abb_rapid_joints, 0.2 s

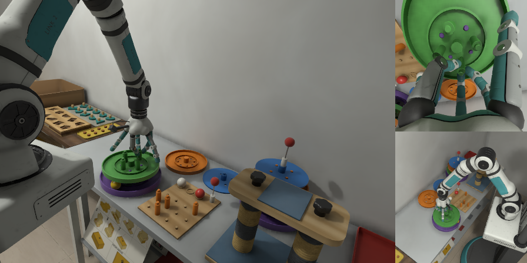R joints -3 32 118 0 30 -3, 520 24 112, 1 0 -100, 100 10 0, 12, tips 0 -13 145, 100 -32 140, 8 11 145, -9 12 145, -93 -30 144. Torso joints 746. Base. Camera -172 -459 583, 86 31 -40, 37 -92 9
MoveAbsJ [-2.9,31.8,117.6,0.0,30.2,-2.6], vmax, fine, tool0;
g_MoveTo 12.1;
Set_thumb [0.0,-13.2,145.4];
Set_index [99.5,-31.9,140.4];
Set_middle [8.4,11.5,145.1];
Set_ring [-8.7,11.8,145.3];
Set_little [-92.5,-30.1,143.7];
Set_torso [745.7];
Set_base [0.0,0.0,0.0];

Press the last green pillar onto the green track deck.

MoveAbsJ [-2.9,33.0,117.4,0.0,29.2,-2.6], vmax, fine, tool0;
g_MoveTo 0.0;
Set_thumb [0.0,6.8,131.4];
Set_index [99.9,-32.4,140.3];
Set_middle [-2.4,-2.4,134.3];
Set_ring [1.5,-4.8,132.6];
Set_little [-89.5,-29.1,144.7];
